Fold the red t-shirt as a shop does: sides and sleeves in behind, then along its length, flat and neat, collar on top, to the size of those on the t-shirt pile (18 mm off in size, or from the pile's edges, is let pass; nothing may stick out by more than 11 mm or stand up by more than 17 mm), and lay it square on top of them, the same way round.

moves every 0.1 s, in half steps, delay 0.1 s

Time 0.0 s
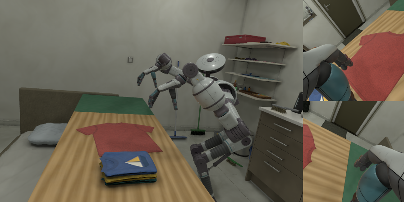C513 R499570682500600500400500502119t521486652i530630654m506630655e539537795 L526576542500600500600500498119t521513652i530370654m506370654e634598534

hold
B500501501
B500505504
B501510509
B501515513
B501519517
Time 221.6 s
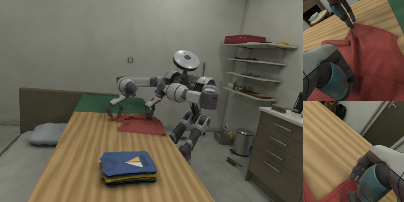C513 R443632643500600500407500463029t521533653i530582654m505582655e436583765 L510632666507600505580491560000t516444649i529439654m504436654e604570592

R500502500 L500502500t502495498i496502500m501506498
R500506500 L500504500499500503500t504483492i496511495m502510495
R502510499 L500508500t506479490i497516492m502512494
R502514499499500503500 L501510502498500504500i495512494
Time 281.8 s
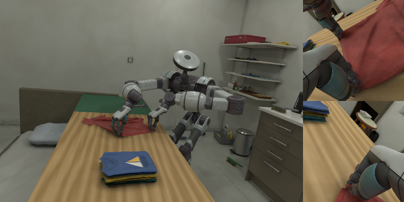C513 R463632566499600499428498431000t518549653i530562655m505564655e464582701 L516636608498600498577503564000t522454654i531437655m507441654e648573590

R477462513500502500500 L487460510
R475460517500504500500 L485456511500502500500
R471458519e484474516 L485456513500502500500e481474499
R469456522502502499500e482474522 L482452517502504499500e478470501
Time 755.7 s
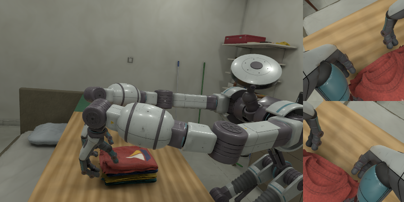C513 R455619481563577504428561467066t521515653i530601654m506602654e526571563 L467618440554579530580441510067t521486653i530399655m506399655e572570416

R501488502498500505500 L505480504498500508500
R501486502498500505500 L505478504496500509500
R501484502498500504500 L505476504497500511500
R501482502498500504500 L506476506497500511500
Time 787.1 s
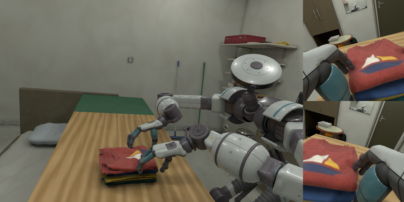C513 R501624497484593467402480493092t521501653i530614655m506614654e535588633 L514624453466592519588524541092t521498653i530385655m506386654e635583369

Rt501515501i499490501m500495500 Lt501484501i499510501m500505500
Rt500501500i500498500m500499500 Lt500499500i500502500m500501500
Rt500507500i500495500m500496500 Lt500496500i500504500m500503500
Rt500495499i500503499m500501500 Lt499507499i500500499m500499500
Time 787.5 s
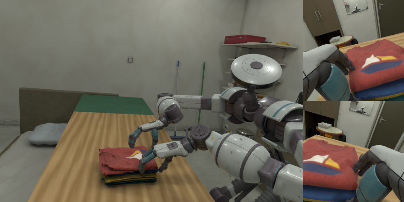C513 R502624497483593466402479493080t521508654i530608655m506610654e535589633 L515624454465592518587525542080t522490654i530389655m506390654e636584369

Ri500504500
Ri500504500
Ri500503500
hold
Rt501500500i500499500
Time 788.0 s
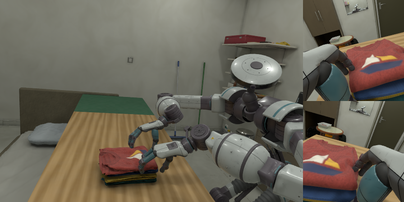C513 R502624497483593466402479493086t522505653i530611655m506611654e535589633 L515624454465592518587525542086t521495653i530389654m506389654e636584369

L500502500
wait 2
L500500500
R501492502 L503490501i499500501
R503480505 L504480500e504482495
R502468512 L508470493
R501466518 L510466485i500501500
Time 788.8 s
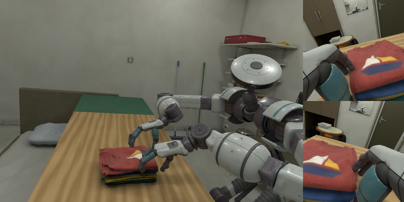C513 R502623497483593466402479493086t522505653i530611655m506611654e535588634 L515622454465592519587525542086t521495653i529388655m506389654e636583369

R500472521496500498500 L511474480507500501500
R498482522488502495500e516492532 L509484476513500502500
R497492523479502491500 L509496479522498502500
R496500521473502490500 L510500481530498504500
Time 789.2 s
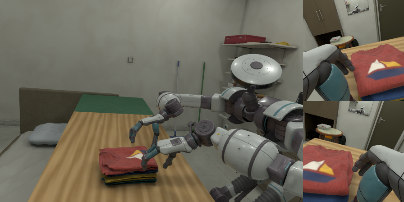C513 R503617501484592463402480494086t522505653i530611655m506611654e537586638 L517617450465591522587523543086t521495653i529389655m506389654e642580367

R496504521470502487500t499500500 L509502483536498503500
R497504520467502487500 L508504482537496504500
R499506519464502486500 L508506482537496504500
R498508517464502486500e542524554 L509508483537498504500
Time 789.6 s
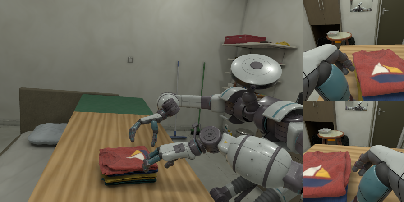C513 R502617504491583446401488499086t521505653i530611655m506611654e544590649 L519617447462583542586515549086t521495653i529389655m506389654e653581365

R497508515465502488500e541522548 L508508486539498503500
R499510514465502488500e541524544 L506510487539496503500
R500512512465502488500e539526540 L505512488537496504500
R499514510468502488500 L504514491534498504500
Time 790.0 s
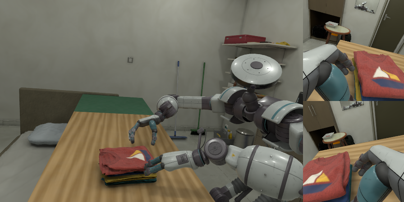C513 R502618507497568427400498502086t521505653i530611655m506611654e552595659 L521618445459568561585504553086t521495653i529389655m506389654e663582364

R498514508471502489500 L505514493531498503500
R498516508471502489500 L503514494530498504500
R498516505473500490500 L502514496527498503500
R500514504477500492500 L502514496524498502500
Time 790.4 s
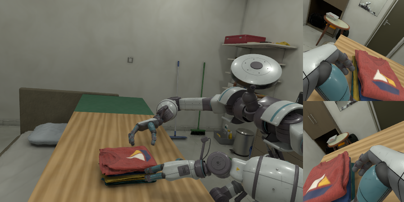C513 R502620508501551414400507503086t521505653i530611655m506611654e559601664 L521620444456551574584494554086t521495653i529389655m506389654e668584364

R499512503480502493500 L501512497522498502500
R499512503484502493500 L501512497517498502500
R500508500491500496500
R500502500 L500504500503500501500
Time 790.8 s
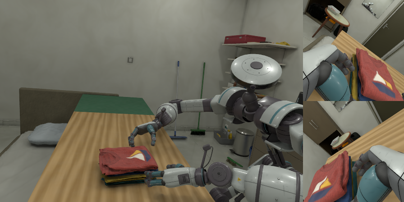C513 R502622508503538408401513502086t521505653i530611655m506611654e563606667 L522622444454539580583487554086t521495653i529389655m506389654e670586364

L500500500
hold
Lt501499500i501499500
Lt521489502i501489498m500495501
Lt556460493i503473493m500479501
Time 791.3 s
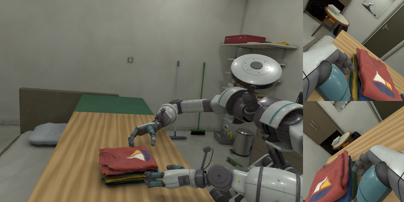C513 R502622508504537407401514502086t521505653i530611655m506611654e563606667 L522622444454537581583486554086t521495653i529389655m506389654e670587364

Lt567430473i506449477m500451493
Lt543411451i507447468m501441481
Lt496416446i504469478m501455478
Lt480448464i502488488
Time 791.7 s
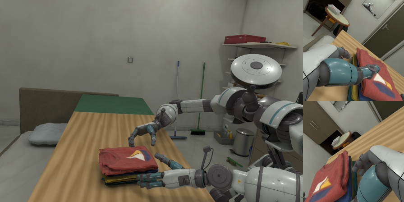C513 R502622508504537407401514502086t521505653i530611655m506611654e563606667 L522622444454537581583486554068t596426627i536337633m506339648e670587364

Lt484479486m500488489
Lt493498501i496510510m499503502
Lt495516512i489547532m499554523
Lt487533516i489587534m500611505
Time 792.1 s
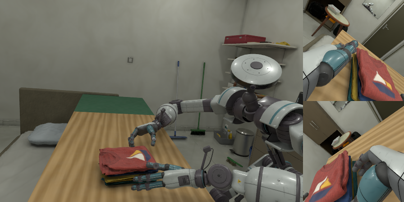C513 R502622508504537407401514502086t521505653i530611655m506611654e563606667 L522622444454537581583486554033t577376594i536328625m506316632e670587364

Lt474548509i493590518m503612457
Lt460553494i499565500m503565444
Lt471535492
Lt483519496m500503490
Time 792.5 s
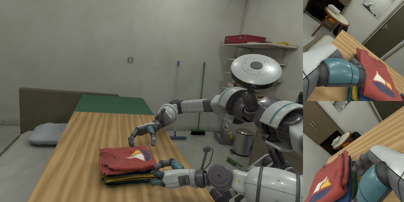C513 R502622508504537407401514502086t521505653i530611655m506611654e563606667 L522622444454537581583486553000t548424607i524428657m508443608e670587364

Lt493504496i501507498m500501493
Rt501501500 Lt498502497i500503499
Rt520511502i501511498m500505501 Lt498501498i500503499
Rt555540493i503532491m500522500 Lt498500498i501503499
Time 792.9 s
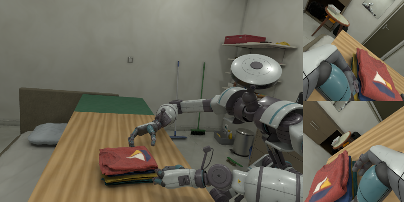C513 R502622508504537407401514502086t521505653i530611655m506611654e563606667 L522622444454537581583486554000t532445602i525437655m508446594e670587364

Rt568570473i505547480m500546494 Lt499499498
Rt544589451i506545475m500566475 Li500501500
Rt496584446i504529478m501551473
Rt480552465i502516486
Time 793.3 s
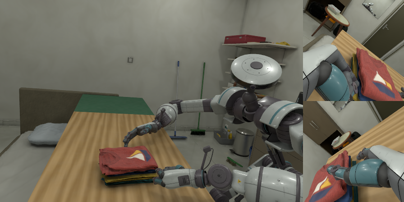C513 R502622508504537407401514502066t597574627i535660636m506662647e563606667 L522622444454537581583486554000t530446600i526440654m508446593e670587364

Rt483520487i501505495m500506494
Rt495501501i496488511m499492507
Rt495484512i489452532m499448526
Rt486467515i489414532m500392508
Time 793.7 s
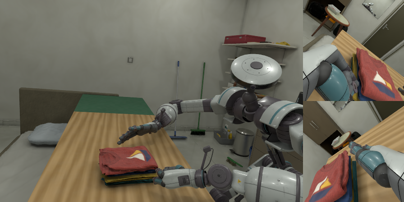C513 R502622508504537407401514502033t577624595i536671627m506685631e563606667 L522622444454537581583486554000t530445600i526440654m508446593e670587364

Rt472453509i495405515m502388461
Rt461448497i499439500m503431439
Rt471464491
Ri500492498
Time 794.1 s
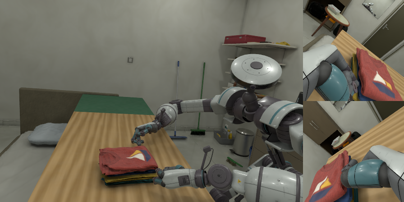C513 R502622508504537407401514502000t548575608i526568656m507558608e563606667 L522622444454537581583486554000t530445600i526440654m508446593e670587364

Rt490493496i500502500
Rt495498497
R499502498t498499498i500501500
R499502494t497500497i500499500
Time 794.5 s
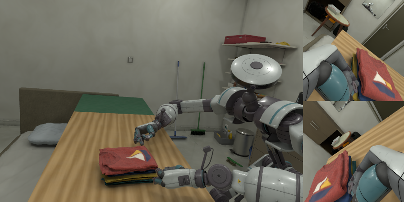C513 R502622508504537407401514502000t533555603i526560653m508555594e563606667 L522622444454537581583486554000t530445600i526440654m508446593e670587364

R500504491i500499500
R500504491
R500504491
R499504489i500498500
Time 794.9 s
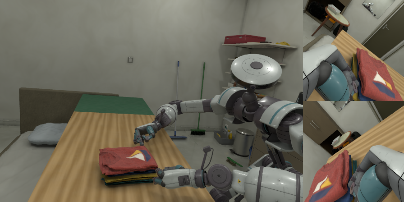C513 R502623507504537407401514502000t530555600i526560653m508555594e563608666 L522622444454537581583486554000t530445600i526440654m508446593e670587364

R498504488
R499504487i500499500
R499504487
R501504486e491504489
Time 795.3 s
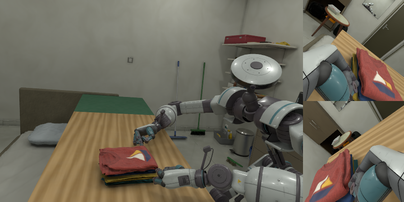C513 R502623504504537407401514502000t530555600i526560654m508555594e561609663 L522622444454537581583486554000t530445600i526440654m508446593e670587364

R502504487e491504489
R504504486e494506490 Le497492499
R504502486e494508490
R504500486e494508490
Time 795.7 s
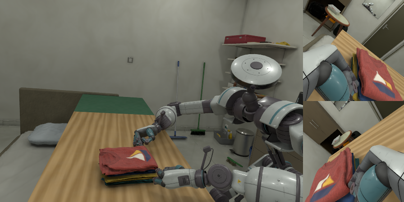C513 R502624502504537407401514502000t530555600i526559654m508555594e560610661 L522622444454538581583486554000t530445600i526440654m508446593e670586364

R505502488e494508490
R505500488e495506491
R505500488e495506491
R504500491e495506491
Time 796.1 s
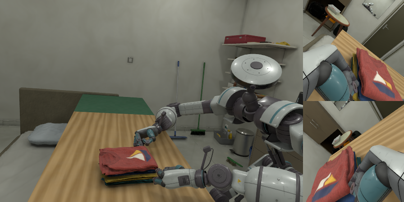C513 R503624499504537407401514502000t530555600i526559654m508555594e559612659 L522622444454537581583486554000t530445600i526440654m508446593e670586364

R503500494e497504495
R503500494e497502495
hold
hold
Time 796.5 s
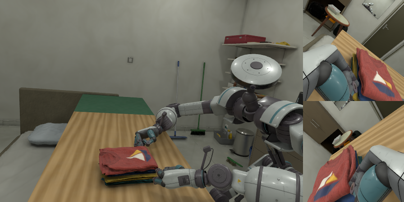C513 R504624497504537407401514502000t530555600i526559654m508555594e558613658 L522622444454537581583486554000t530445600i526440654m508446593e670586364

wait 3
R503500501
hold
R504500500
R504500500
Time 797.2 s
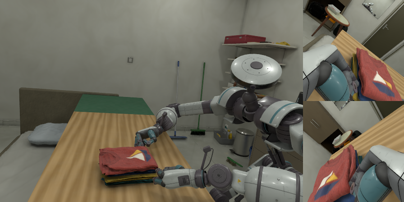C513 R504624497504537407401514502000t530555600i526560654m508555594e558613658 L522622444454537581583486554000t530445600i526440654m508446593e670586364

R504500500
R505502502
R505502502
R505500502
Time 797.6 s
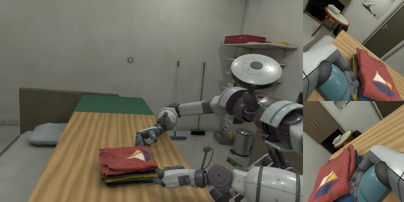C513 R505624497503537407401514502000t530555600i526560654m508555594e558613658 L522622444454537581583486554000t530445600i526440654m508446593e670586364

R504500500
R504500500
hold
R502500499
